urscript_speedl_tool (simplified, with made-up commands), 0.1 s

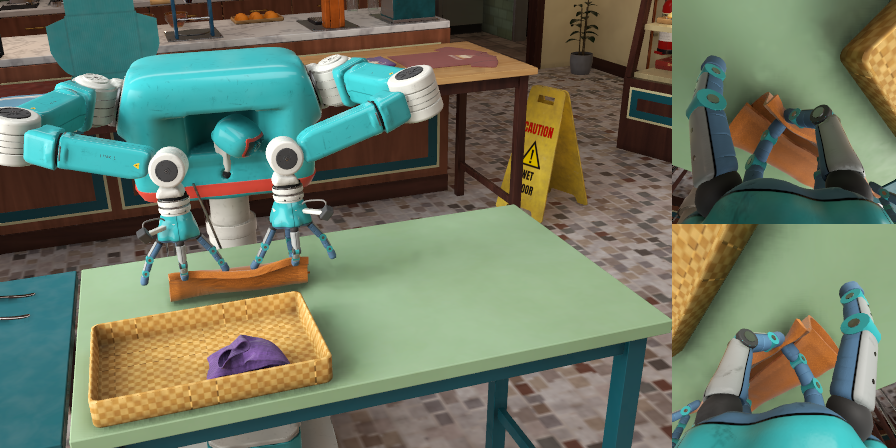R -321 659 1295, 4 99 -11, -25 12 96, 0, tips 0 -8 120, 75 0 122, 0 5 118, -79 0 121. L -110 662 1347, 3 99 -12, 24 -13 -96, 0, tips 0 8 120, 77 0 121, 0 -6 118, -81 0 120. Base. Camera 1487, -2 40 92, 100 4 0

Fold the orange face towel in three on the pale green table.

right: speedl(in_tool([-0.001, 0.153, -0.050, 0.38, 0.01, 0.00]), a=5)
right: rq_move(255)
right: set_thumb([0.000, 0.000, 0.000])
right: set_index([0.000, 0.000, 0.000])
right: set_middle([0.000, 0.000, 0.000])
right: set_ring([0.000, 0.000, 0.000])
left: speedl(in_tool([0.002, -0.147, -0.036, -0.47, 0.00, 0.00]), a=5)
left: rq_move(255)
left: set_thumb([0.000, 0.000, 0.000])
left: set_index([0.000, 0.000, 0.000])
left: set_middle([0.000, 0.000, 0.000])
left: set_ring([0.000, 0.000, 0.000])
set_base([0.000, 0.000, 0.00])
